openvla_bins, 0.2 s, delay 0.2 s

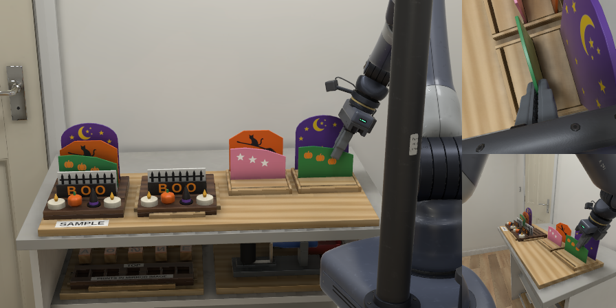R 247 -3 1810, -43 86 28, -5 -34 94, 3. Camera 708, -1 -94 -34

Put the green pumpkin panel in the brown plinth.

125 107 120 128 128 128 1
